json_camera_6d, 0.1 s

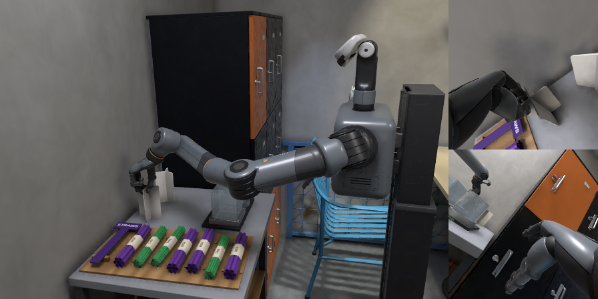R 306 108 1620, -72 54 42, -61 -79 -4, 96, tips 17 -13 122, 29 106 123, 6 107 125, -18 107 121. L -284 142 1370, 3 95 30, 97 4 -24, 2, tips 17 -36 123, 24 -55 125, 6 -54 125, -13 -41 67. Base. Camera 663, -4 -95 -30
{"right": {"position": [0.306, 0.108, 1.620], "rotation": [-0.311, 0.290, -0.905, -0.615, -0.788, -0.041], "gripper": 0.096, "thumb": [0.017, -0.013, 0.122], "index": [0.029, 0.106, 0.123], "middle": [0.006, 0.107, 0.125], "ring": [-0.018, 0.107, 0.121]}, "left": {"position": [-0.284, 0.142, 1.370], "rotation": [0.244, -0.299, 0.922, 0.969, 0.044, -0.243], "gripper": 0.002, "thumb": [0.017, -0.036, 0.123], "index": [0.024, -0.055, 0.125], "middle": [0.006, -0.054, 0.125], "ring": [-0.013, -0.041, 0.067]}, "base": [0.000, 0.000, 0.000]}

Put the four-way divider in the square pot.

{"right": {"position": [0.307, 0.108, 1.620], "rotation": [-0.311, 0.290, -0.905, -0.615, -0.788, -0.041], "gripper": 0.096, "thumb": [0.017, -0.013, 0.122], "index": [0.029, 0.106, 0.124], "middle": [0.006, 0.107, 0.125], "ring": [-0.018, 0.107, 0.121]}, "left": {"position": [-0.284, 0.141, 1.369], "rotation": [0.244, -0.299, 0.922, 0.969, 0.044, -0.243], "gripper": 0.000, "thumb": [0.017, -0.039, 0.123], "index": [0.024, -0.052, 0.125], "middle": [0.006, -0.052, 0.124], "ring": [-0.013, -0.041, 0.067]}, "base": [0.000, 0.000, 0.000]}
